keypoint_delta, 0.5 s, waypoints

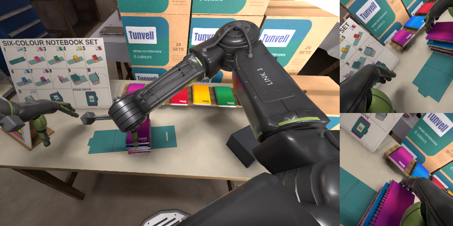R -119 447 320, -1 100 0, -9 0 100, 96, tips 15 -24 117, 22 117 118, 4 118 119, -12 118 116, -28 106 101. L -351 394 283, 1 100 2, -32 2 -95, 96, tips 15 12 123, 21 -106 124, 4 -106 125, -13 -107 122, -28 -104 102. Base. Camera 1321, 0 75 66, 100 0 0

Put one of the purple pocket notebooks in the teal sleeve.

R500514502500500498500501498t498503501i500491503m500495502r500498501l500501499 L500500500 B500500500
